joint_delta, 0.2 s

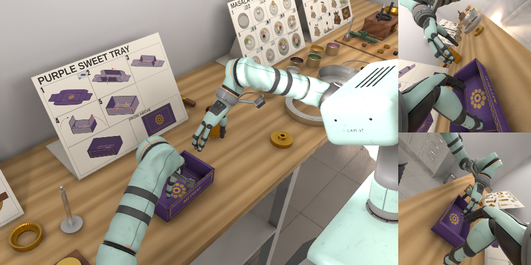R joints 77 52 -43 95 128 -87 -6, 528 -82 115, 1 7 -100, 7 100 7, 77, tips 13 -5 104, 18 85 106, 3 85 106. L joints 67 46 -38 109 97 -91 29, 519 65 67, 5 2 -100, -46 89 0, 70, tips 13 2 104, 18 -80 105, 3 -81 105. Torso joints 181. Base. Camera 44 518 784, 51 -58 -64, -72 -69 4

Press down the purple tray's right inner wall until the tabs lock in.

R501553512550505512555503t500494499i500504499m500505499 L524552529529578468522499t500500500i500501500m500501500 B500500500
